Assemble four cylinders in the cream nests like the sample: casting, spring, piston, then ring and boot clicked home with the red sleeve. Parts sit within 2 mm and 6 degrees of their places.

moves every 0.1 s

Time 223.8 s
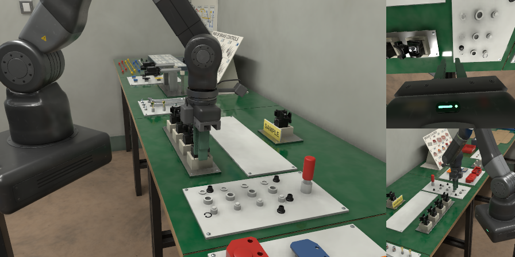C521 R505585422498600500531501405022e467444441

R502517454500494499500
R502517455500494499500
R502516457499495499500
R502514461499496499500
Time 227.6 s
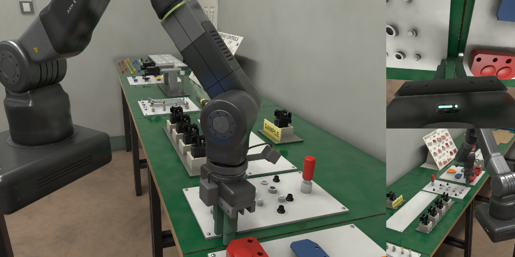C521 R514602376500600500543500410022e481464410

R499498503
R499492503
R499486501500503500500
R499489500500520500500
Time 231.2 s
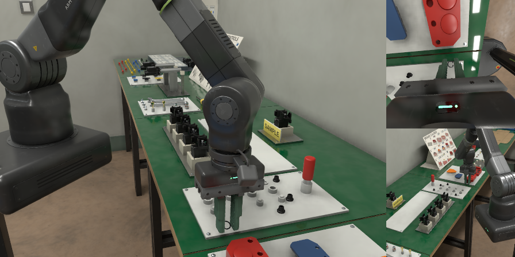C521 R516596376500600500403500474016e478461412

R500498500
hold
hold
R498497511500495500500
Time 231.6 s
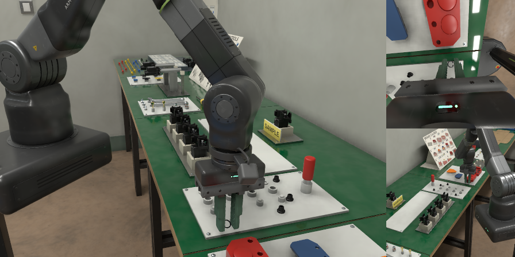C521 R516596375500600500403500474016e478460412

R497494523500488501500
R496489535499481501500
R495487545500475501500
R494485551501473501500
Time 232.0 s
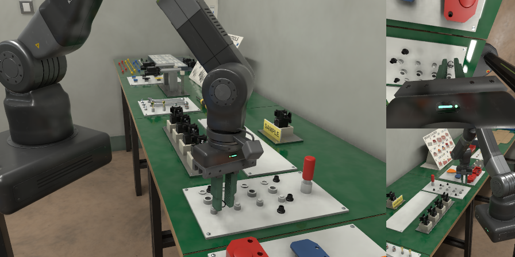C521 R514592390499600499414499449016e476455421

R493485552501472502500
R493485552501472502500
R494485552501472501500
R494485551501471501500
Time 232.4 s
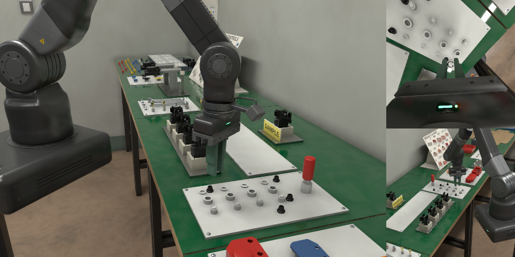C521 R512586413497600499444498417016e472448436

R493486551501471502500
R493487552502472502500
R493488552502472502500
R493492549502472502500
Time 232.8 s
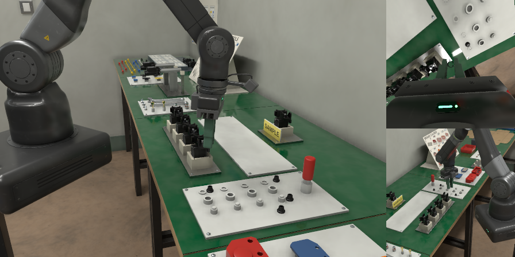C521 R510580435495600499485498401016e465443450

R494497543502474501500
R497503529502484501500
R498507515501494500500
R499506505
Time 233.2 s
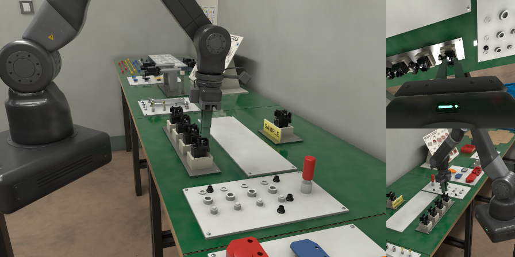C521 R508581449493600499511500401016e465443457

R499503501500500500500
hold
hold
hold
hold
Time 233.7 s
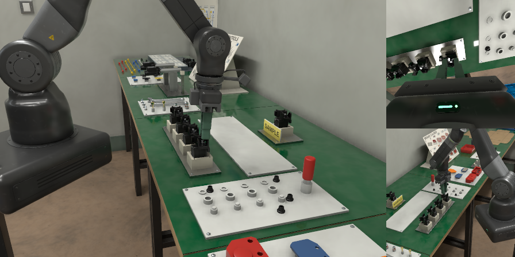C521 R508582449493600499511500401016e465443457

hold
R498500499
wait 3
R499499500500500500510
R499499500500500500506
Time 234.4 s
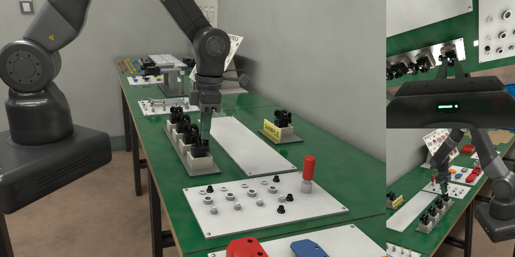C521 R508582449493600499511500401016e465443457

hold
hold
hold
hold
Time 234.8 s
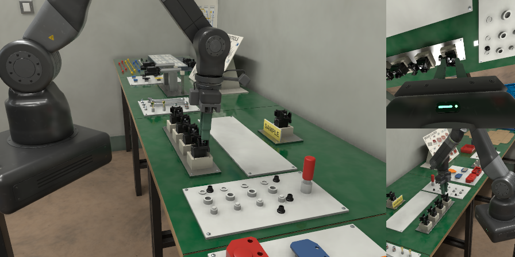C521 R508582449493600499511500401022e465443457

hold
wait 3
R505494497500500499514
R513489492
R526490484500500499500
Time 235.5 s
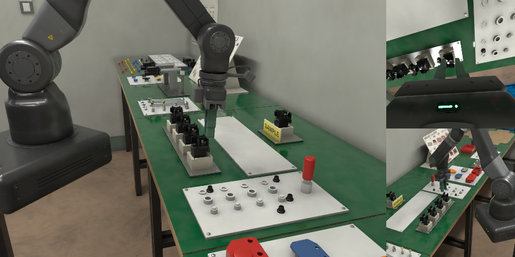C521 R512579446494600499511500401032e465443456

R538495478500500499500
R545498474500500498500
R546498473
R546498473500500498500
